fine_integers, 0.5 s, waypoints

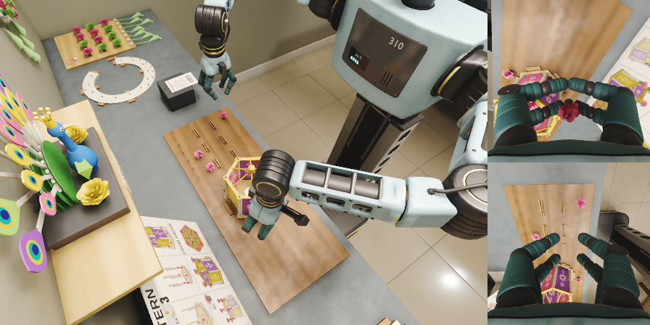R 424 -286 210, 0 0 -100, -100 1 0, 25, tips 19 -20 131, 19 21 131, -19 21 131, -19 -21 131. L 532 137 156, 1 0 -100, 92 39 1, 0, tips 19 6 108, 19 -8 108, -19 -13 108, -19 13 108. Base. Camera 709 322 789, -30 -47 -83, -85 53 0
42357,-28624,20999,-22124,22284,-33,2515,1858,-2033,13073,1857,2102,13135,-1857,2081,13138,-1857,-2136,13149,53189,13731,15593,17241,26173,76,0,1857,580,10828,1857,-805,10785,-1857,-1300,10811,-1857,1305,10824,0,0,0

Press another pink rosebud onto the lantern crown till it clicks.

42356,-28652,20998,-22122,22282,-48,2549,1858,-2040,13069,1857,2113,13130,-1857,2148,13170,-1857,-2220,13167,44007,7299,17043,12565,28740,-70,0,1857,499,10837,1857,-663,10687,-1857,-1160,10713,-1857,1158,10717,-1,0,0
